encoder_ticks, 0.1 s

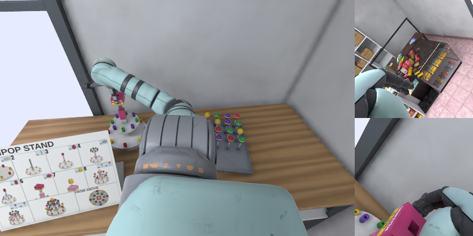R joints -2 56 26 91 58 -113 96, 318 -682 249, 0 0 -100, 17 -98 0, 45, tips 12 9 104, 20 67 105, 5 67 105. L joints 105 90 -62 108 131 -108 80, 416 292 606, 0 0 -100, -100 0 0, 81, tips 13 10 103, 18 -89 104, 3 -90 105. Torso joints 431. Base. Head -85 44. Camera 0 -83 719, 6 -72 -69, -100 -9 0
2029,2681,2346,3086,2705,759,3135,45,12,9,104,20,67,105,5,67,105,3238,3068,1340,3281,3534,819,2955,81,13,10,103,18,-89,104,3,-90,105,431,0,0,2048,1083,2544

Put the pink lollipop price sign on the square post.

2027,2677,2341,3083,2696,771,3132,31,14,22,103,20,59,104,5,60,104,3238,3068,1340,3281,3534,819,2955,81,13,10,103,18,-89,104,3,-90,105,431,0,0,2048,1083,2544
